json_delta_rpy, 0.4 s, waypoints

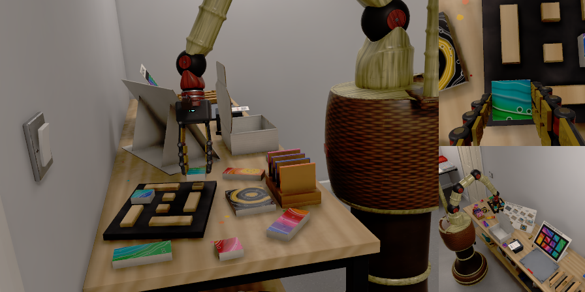R 586 182 918, 2 27 -96, 100 -6 0, 49. Base. Camera 451 1271 1307, 6 -95 -29, -100 -4 -8

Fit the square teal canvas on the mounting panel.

{"arm": {"position": {"x": -1.0, "y": 1.2, "z": -1.1}, "rotation": {"roll": -0.1, "pitch": 0.1, "yaw": 0.1}, "grip": 0.31}, "base": {"forward": 0.0, "left": 0.1, "turn_left": 0.0}}
